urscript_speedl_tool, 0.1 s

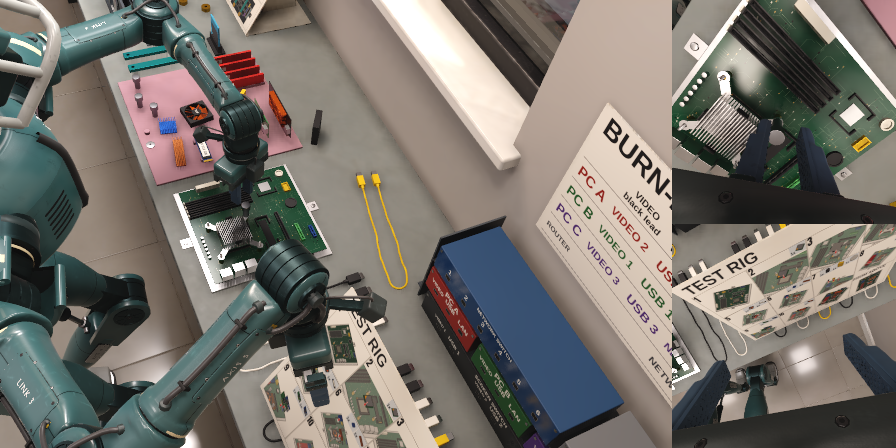R 54 808 382, 17 98 4, 22 0 -98, 110. L -77 1083 865, 0 100 0, 57 0 82, 26. Base. Camera 1170, 9 80 59, 99 -11 0

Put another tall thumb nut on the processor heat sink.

speedl(in_tool([0.000, 0.000, 0.000, 0.00, 0.00, 0.00]), a=5) # right
rq_move(0) # right
speedl(in_tool([0.234, 0.121, -0.032, -0.05, 0.00, -1.92]), a=5) # left
rq_move(183) # left
set_base([0.000, 0.000, 0.00])
